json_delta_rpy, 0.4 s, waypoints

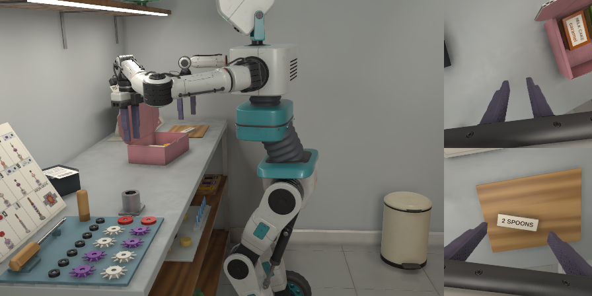R 527 -401 100, 0 0 -100, -9 -100 0, 125. L 476 264 144, 0 0 -100, -26 -96 0, 35. Base. Camera -322 1683 512, 30 -92 -25, -95 -30 -3

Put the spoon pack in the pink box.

{"right": {"position": {"x": -0.8, "y": 0.6, "z": -74.1}, "rotation": {"roll": 0.0, "pitch": -0.1, "yaw": -0.5}}, "left": {"position": {"x": 0.1, "y": 0.0, "z": -0.2}}}
